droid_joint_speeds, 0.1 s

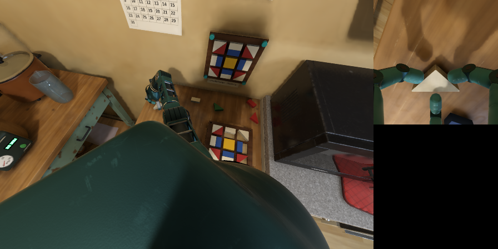R joints -70 51 39 36 -73 112, 222 569 16, 0 -1 -100, 67 -74 1, 40, tips 0 -28 136, 24 14 136, -24 14 136. Torso joints 692. Base. Head 54 62. Camera 68 52 707, 27 37 -89, 81 -59 0

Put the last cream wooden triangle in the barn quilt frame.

[0.00, 0.01, -0.01, 0.00, 0.01, 0.00, 0.73, 0.000, 0.000, 0.000, 0.000, 0.000, 0.000, 0.000, 0.000, 0.000, 0.000, 0.000, 0.000, 0.00, 0.00, 0.00]
